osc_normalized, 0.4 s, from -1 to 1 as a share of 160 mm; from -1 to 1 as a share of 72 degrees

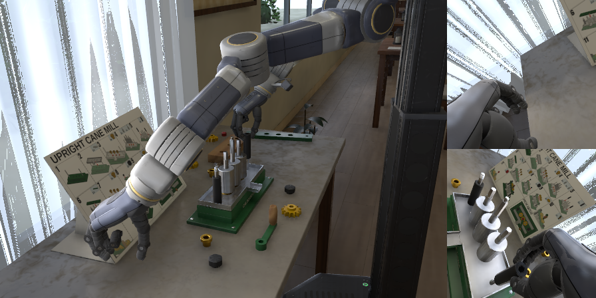R 370 -20 170, 3 3 -100, 87 49 4, 16, tips 15 32 124, 24 63 125, 6 62 125, -10 43 56, -22 42 51. L 519 636 193, 0 0 -100, -100 0 0, 45, tips 15 -17 125, 24 -76 126, 6 -76 125, -10 -41 66, -21 -39 59. Base. Camera 241 1200 622, 15 -91 -37, -99 -15 -3

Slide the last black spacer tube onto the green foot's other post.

[0.000, -0.001, -0.216, 0.000, 0.000, 0.000, 0.96, -0.010, -0.064, 0.022, 0.002, 0.034, 0.009, 0.002, 0.031, 0.011, 0.000, 0.000, 0.000, 0.000, 0.000, 0.000, 0.000, 0.000, 0.000, 0.000, 0.000, 0.000, 0.07, 0.000, 0.000, 0.000, 0.000, 0.000, 0.000, 0.000, 0.000, 0.000, 0.000, 0.000, 0.000, 0.000, 0.000, 0.000, 0.000, 0.000, 0.000]
